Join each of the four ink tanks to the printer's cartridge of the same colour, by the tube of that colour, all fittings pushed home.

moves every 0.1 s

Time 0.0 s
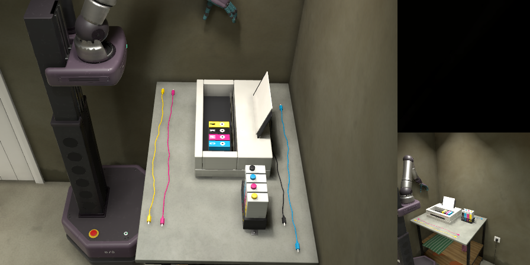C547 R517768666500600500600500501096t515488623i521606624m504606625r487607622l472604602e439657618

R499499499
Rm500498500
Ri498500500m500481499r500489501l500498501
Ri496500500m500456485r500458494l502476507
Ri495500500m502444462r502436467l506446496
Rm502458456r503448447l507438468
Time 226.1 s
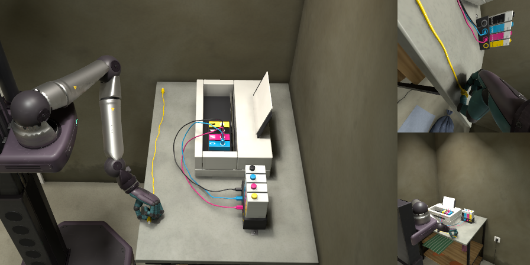C547 R452860479501579439600500502003t517534605i518560606m506544570r490540562l479539556e414765577

Ri501495499m500500497
Rm500500497r500500497l500500498
Rm500500497r500501497l500500498
Rt501506498i501493498m500500497l500500498
R499501500t501513494i502487494r500501498l500501499
R499500499t503520489i504481489m500501498r500501499l500501499
R499496499t503521487i504480487m500501498r500501498
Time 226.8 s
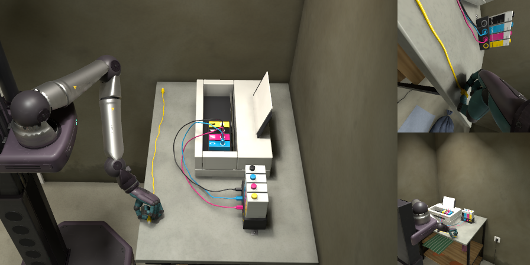C547 R452860480501579439600500502002t517534606i518559607m506544566r490541558l479540553e414765577

R499492499t503522487l500501499
R502485499500498499500t502521488i504481488m500501498r500501498l500501499
R505479499500495499500t502516491i503485491m500501498l500501499
R514478499501489497500t501512494i502488494m500501498r500501498l500501498
R524480498501482496500t501509495i502490495e509505493
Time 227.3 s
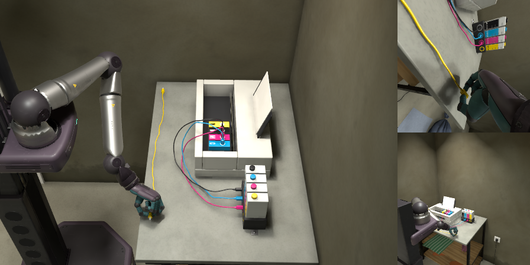C547 R454853480506579439600499508002t518535606i519558607m506546562r490543556l478542551e416761577

R535487497502475494500t501510494e513523485
R544494497503469493500t501513493i501487493r499501500e522533473
R549499497504464493500t501516490i502486491m500499501l500500501e535533460
R551501496505462493500t502518489i503484490e545526447
R552500495506462493500t502520487i504482488e544525441
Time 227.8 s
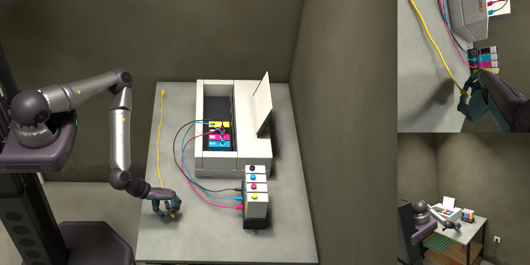C547 R476850480539579453584489552001t518535606i519558607m506545562r490543555l478542550e427772564

R553500494507462493500t503521486i504480486e543520434
R553500494507462493500e538518431
R554500494508462494500l501500500e534514426
R554500494509462496500i504481487e530509422
R555500493509462497500e523508419
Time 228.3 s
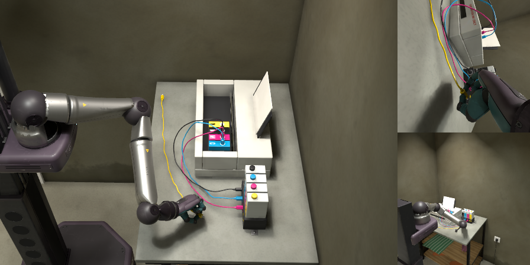C547 R501851479563578493540475588001t519535606i518558607m506545563r489544555l478542551e444779534

R553500493508466497500
R549501495506472498500
R543501498504481498500
R537502500503488499500
R529502501
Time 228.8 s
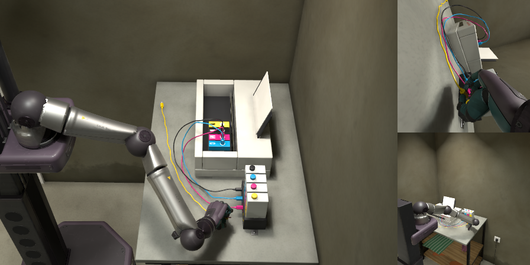C547 R523852479561575525503466594001t519535606i519558607m506545563r489544555l478542551e448781503

R522501501
R514500501500500499500
R508499501t501520487
R503499500t500516490i503485491m500501499
Rt499512493i502489494r500500499l500500499
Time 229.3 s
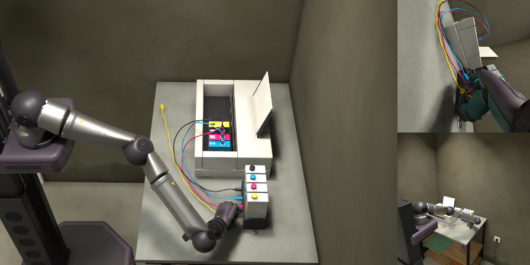C547 R529852479560575527501466594001t519535606i519558607m506545562r489544555l478542551e448781495

Rt499509495i502491496
hold
Rl501500501
hold
hold
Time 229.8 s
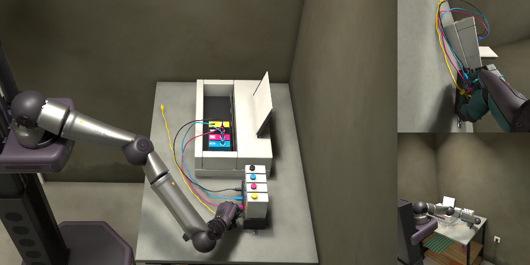C547 R530852479561575526501466594002t518535606i520558608m506546562r490543555l478542550e448781495

hold
hold
R499500501
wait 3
R502499500500503500500
R504499499500505500500
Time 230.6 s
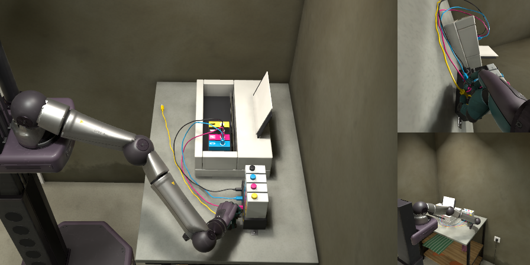C547 R530853479561575525503466594002t518535606i520558608m506546562r490543555l478542550e448781496

R504498499
R503498500500502500500
R502499500
R502499500
hold
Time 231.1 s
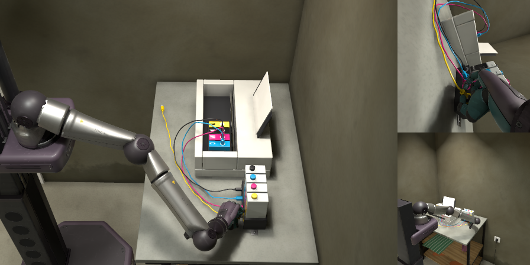C547 R532852479562575524506466594002t518535606i520558608m506546562r490543555l478542550e448781496

R501499500
R501499500
R502499500
hold
Rt501512493i500489493m500499501r500500501
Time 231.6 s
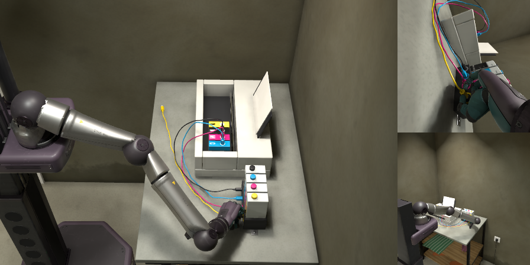C547 R532852479562575524506466594002t518535606i520558608m506546562r490543555l478542550e448781495

Rt501515492i501487492
Rt502517490i503485490
Rt502519489i504483489
hold
R500498499500501499500t501515492i502486492
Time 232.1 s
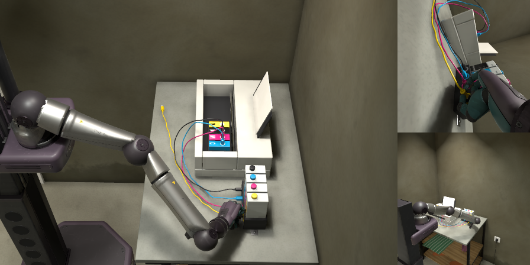C547 R533852479562575524506466594001t518535606i518558607m506545563r490543556l478542551e448781495

R500498499500501498500t500511494i502489494
R501497499500500496500t500509495i501491495
R501497500500500494500t500507497i500492496
R501496499499501493500t500506497i501493497
R501496499499501492500t499505497i501494497
